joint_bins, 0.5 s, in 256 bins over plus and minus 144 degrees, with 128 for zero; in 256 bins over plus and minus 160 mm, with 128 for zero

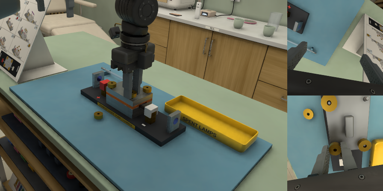R joints 114 28 -126 98 -64 18 -105, 553 -260 953, 0 0 -100, 99 -14 0, 24. L joints 121 -7 -128 54 -75 48 147, 627 70 1098, 0 0 -100, 0 100 0, 110. Torso joints 714. Camera 50 -554 1258, 78 40 -48, 49 -87 7

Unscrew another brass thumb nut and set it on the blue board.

128 128 128 128 128 128 97 32 128 128 128 128 128 128 128 255 128
